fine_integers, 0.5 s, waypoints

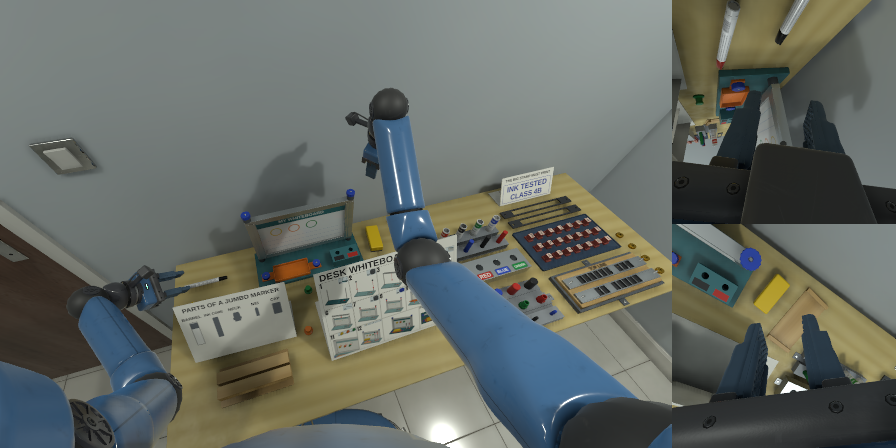R 718 -107 395, 29 0 -96, 84 -48 26, 33. L 502 462 140, 57 -48 -66, 81 48 34, 40. Base. Head 0 52. Camera 106 0 918, 62 0 -78, 0 -100 0
71813,-10706,39514,25504,15184,3861,3253,50224,46239,13990,12757,19121,-1159,4014,0,0,0,-15,9000

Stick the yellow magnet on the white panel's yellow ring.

71826,-10700,39504,25503,15184,3859,3253,43410,49433,6797,5989,21760,-2480,4015,-4,3,-2,-4,9016
